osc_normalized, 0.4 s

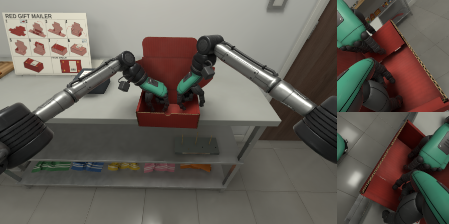R 566 -95 936, -3 -38 -92, 11 92 -38, 30, tips 15 19 124, 15 86 125, 6 43 75, -10 41 66, -21 39 59. L 588 40 898, 1 0 -100, 2 100 0, 17, tips 15 -25 124, 15 -69 125, 6 -43 75, -10 -40 66, -21 -39 60. Base. Head 0 38. Camera 127 0 1323, 72 0 -69, 0 -100 0

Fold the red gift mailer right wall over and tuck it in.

[-0.003, 0.015, -0.023, -0.077, 0.014, 0.036, 0.43, 0.000, 0.009, 0.000, 0.000, 0.000, 0.000, 0.000, 0.000, 0.000, 0.000, 0.000, 0.000, 0.000, 0.000, 0.000, 0.000, 0.000, 0.000, 0.000, 0.000, 0.000, 0.49, -0.001, 0.008, 0.002, 0.000, 0.000, 0.000, 0.000, 0.000, 0.000, 0.000, 0.000, 0.000, 0.000, 0.000, 0.000, 0.000, 0.000, 0.000, 0.000, 0.000]
